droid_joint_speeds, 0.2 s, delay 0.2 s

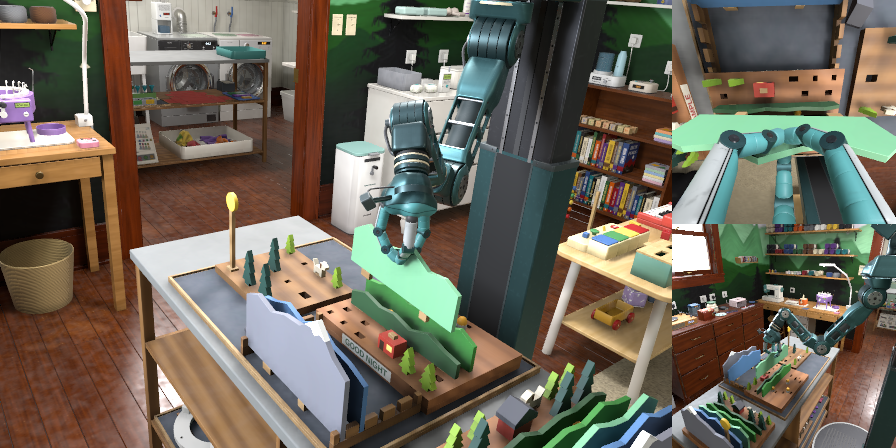R joints -22 30 106 22 -101 154, 499 209 202, 2 -2 -100, -52 -86 1, 2, tips 0 -6 147, 5 3 147, -14 8 152. Torso joints 691. Base. Camera 1149 875 645, -56 -74 -39, -81 58 6

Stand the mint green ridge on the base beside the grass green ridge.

[-0.10, -0.29, 0.17, 0.01, 0.07, 0.10, 0.82, 0.000, 0.000, 0.000, 0.000, 0.000, 0.000, 0.000, 0.000, 0.000, 0.000, 0.000, 0.000, 0.00]
